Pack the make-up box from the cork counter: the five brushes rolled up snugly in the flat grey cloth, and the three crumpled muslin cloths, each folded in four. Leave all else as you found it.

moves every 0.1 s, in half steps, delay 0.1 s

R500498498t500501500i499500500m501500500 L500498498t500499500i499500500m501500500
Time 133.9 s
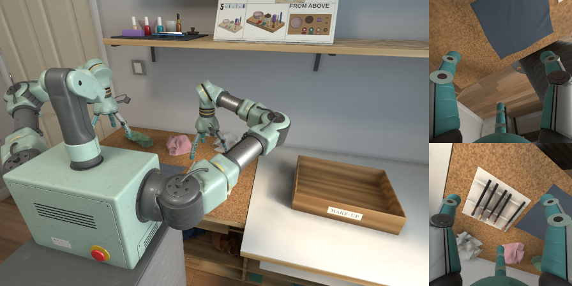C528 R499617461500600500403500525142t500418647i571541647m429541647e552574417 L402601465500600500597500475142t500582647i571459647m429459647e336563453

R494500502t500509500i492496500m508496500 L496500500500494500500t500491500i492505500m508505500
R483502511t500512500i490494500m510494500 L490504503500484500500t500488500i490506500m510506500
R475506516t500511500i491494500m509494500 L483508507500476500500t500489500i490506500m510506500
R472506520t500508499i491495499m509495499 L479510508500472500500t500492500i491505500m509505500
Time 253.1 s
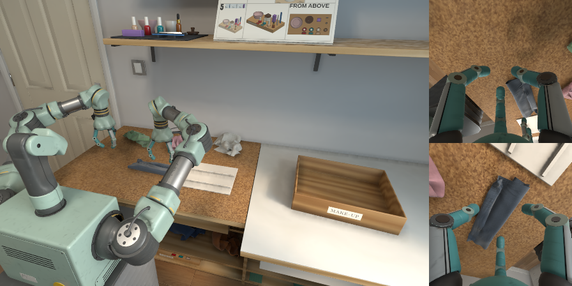C528 R449641485500600500471500404084t500450647i543525646m457525647e492590430 L380633499501600500516500599044t500530646i526485647m474485647e323592461

R490504493t500505500i496498500m504498500
R488506493500498500500i496498500m504498500
R488504493t500508499i490494499m510494499
R490504495t500503500i497498500m503498500
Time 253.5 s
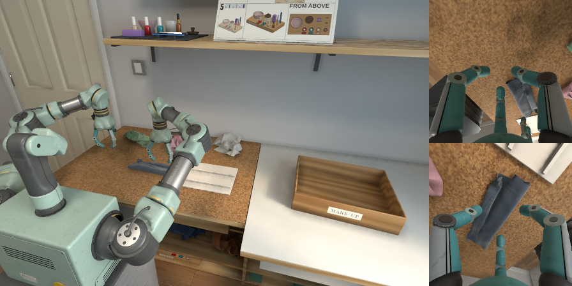C528 R447642485500600500471500404074t500455647i539523646m461523647e491590430 L380633499501600500516500599044t500530646i526485647m474485647e323592461

R490504495t500499500i502501500m498501500
R490506495
R488506493
R488506493
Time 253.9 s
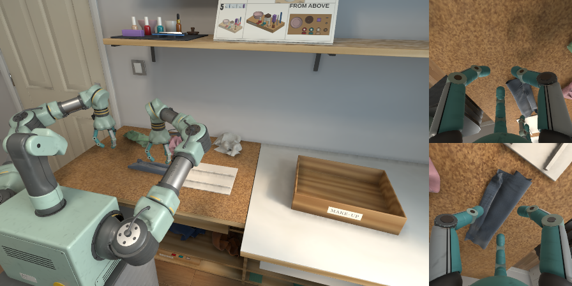C528 R445643484500600500472500404070t500457646i537521646m463521646e491591431 L380633499501600500516500599044t500530646i526485647m474485647e323592461

R488504493
R488504493
R488506493
R488506495
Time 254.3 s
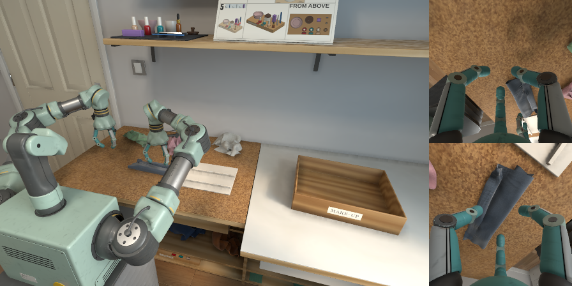C528 R443644484500600500472500404072t500456646i538522646m462522646e490592432 L380633499501600500516500599044t500530646i526485647m474485647e323592461

R490506495
R490506495
R490506493
R490506493
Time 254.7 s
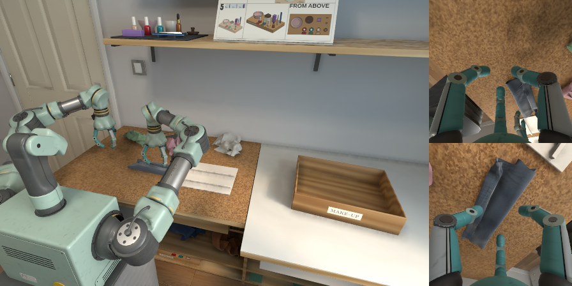C528 R441646483500600499472500404072t500456646i538522646m462522646e489592432 L380633499501600500516500599044t500530646i526485647m474485647e323592461

R490504493
R490506495
R490506495500498500500
R490508495
